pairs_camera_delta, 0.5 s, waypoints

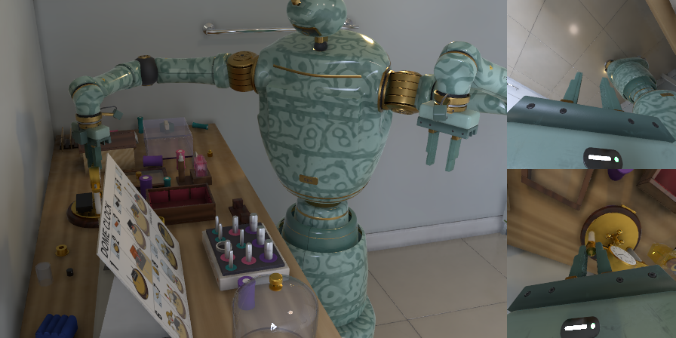R -450 -13 1519, -1 91 42, 80 26 -54, 17. L 399 -15 1145, -2 91 41, -70 -30 65, 34. Base. Camera 1493, 1 -91 -42

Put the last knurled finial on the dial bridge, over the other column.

R: position x=+0 y=-5 z=-2 grip=+15 | base forward=+0 left=+0 turn_left=+0.0
